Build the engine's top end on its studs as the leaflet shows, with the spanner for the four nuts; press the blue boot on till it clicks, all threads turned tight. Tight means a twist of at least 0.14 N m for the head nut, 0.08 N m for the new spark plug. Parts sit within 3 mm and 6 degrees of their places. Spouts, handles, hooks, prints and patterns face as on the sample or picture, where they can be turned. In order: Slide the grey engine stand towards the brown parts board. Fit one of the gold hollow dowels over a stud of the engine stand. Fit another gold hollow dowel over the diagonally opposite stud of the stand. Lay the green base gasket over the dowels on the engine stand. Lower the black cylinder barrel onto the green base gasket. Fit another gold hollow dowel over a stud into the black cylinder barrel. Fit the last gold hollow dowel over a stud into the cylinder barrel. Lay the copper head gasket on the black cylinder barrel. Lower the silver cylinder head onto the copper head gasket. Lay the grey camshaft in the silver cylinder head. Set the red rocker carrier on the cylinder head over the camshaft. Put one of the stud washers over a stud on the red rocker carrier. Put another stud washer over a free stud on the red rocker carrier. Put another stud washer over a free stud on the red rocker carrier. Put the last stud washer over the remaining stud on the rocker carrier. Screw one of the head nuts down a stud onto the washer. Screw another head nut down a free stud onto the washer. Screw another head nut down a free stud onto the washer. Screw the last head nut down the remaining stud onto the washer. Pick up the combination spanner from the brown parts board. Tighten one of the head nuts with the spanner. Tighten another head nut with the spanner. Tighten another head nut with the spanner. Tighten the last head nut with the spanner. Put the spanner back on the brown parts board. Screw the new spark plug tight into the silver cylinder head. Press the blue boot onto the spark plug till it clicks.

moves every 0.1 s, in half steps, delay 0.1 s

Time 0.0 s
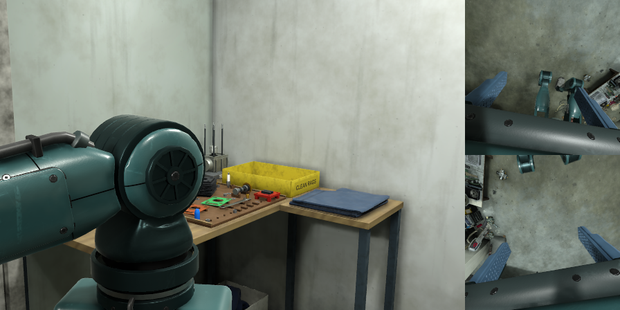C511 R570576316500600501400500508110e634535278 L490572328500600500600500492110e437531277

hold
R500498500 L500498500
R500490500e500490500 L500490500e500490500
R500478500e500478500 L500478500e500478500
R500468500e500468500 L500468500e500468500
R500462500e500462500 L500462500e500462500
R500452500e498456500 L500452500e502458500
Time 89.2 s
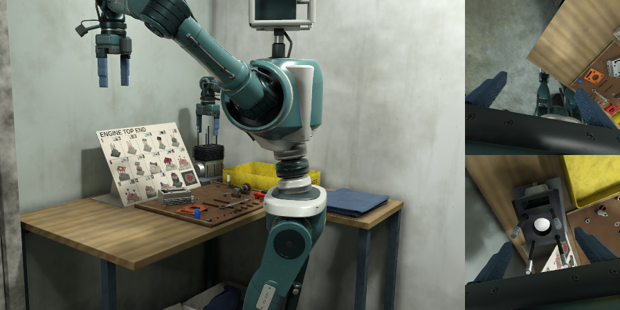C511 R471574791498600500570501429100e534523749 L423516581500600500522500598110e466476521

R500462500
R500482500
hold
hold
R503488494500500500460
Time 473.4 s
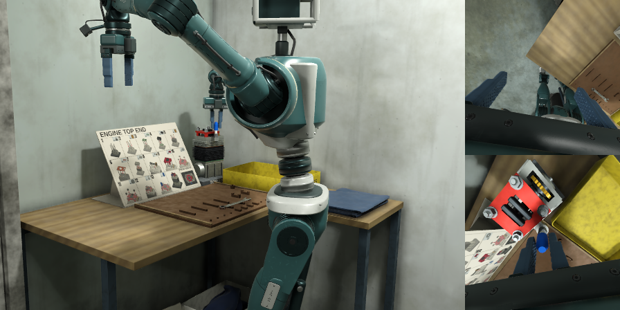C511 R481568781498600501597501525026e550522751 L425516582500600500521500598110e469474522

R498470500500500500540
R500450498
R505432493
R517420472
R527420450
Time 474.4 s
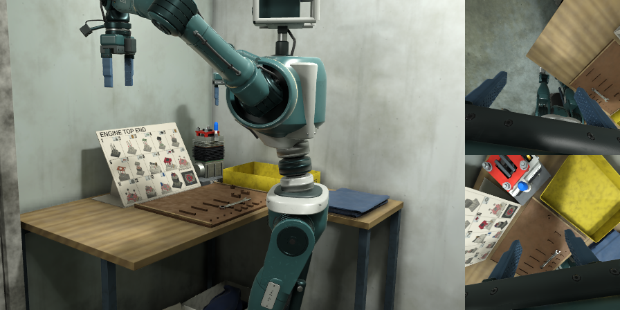C511 R493542759498600502597501525070e562515748 L425516582500600500521500598110e469474522

R535520435
R524524457
R512524476
R504514490
R500506498
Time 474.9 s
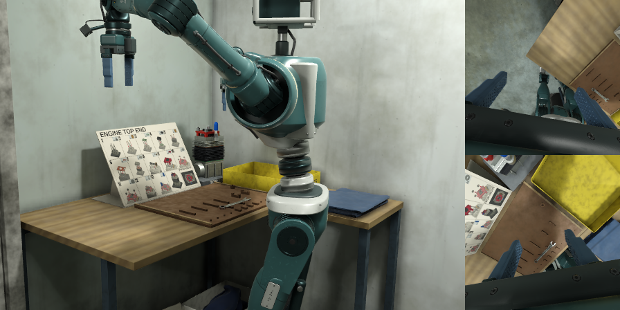C511 R500546746498600501597501525070e574512744 L425516582500600500521500598110e469474522

hold
hold
hold
hold
hold
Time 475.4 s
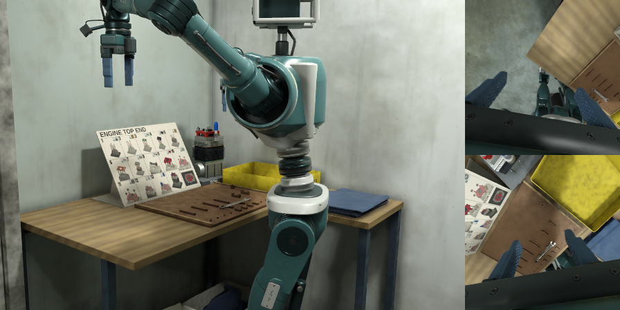C511 R500547746498600501597501525070e574512744 L425516582500600500521500598110e469474522

hold
hold
hold
hold
hold
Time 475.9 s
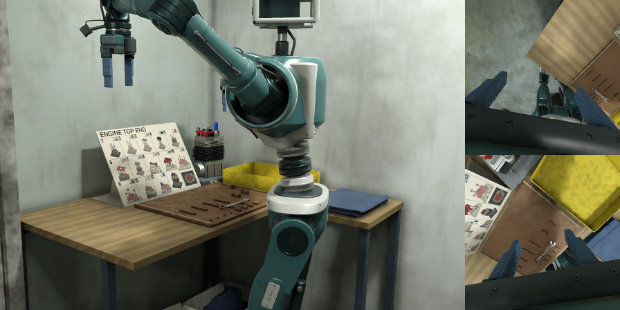C511 R500547746498600501597501525070e574512744 L425516582500600500521500598110e469474522

done
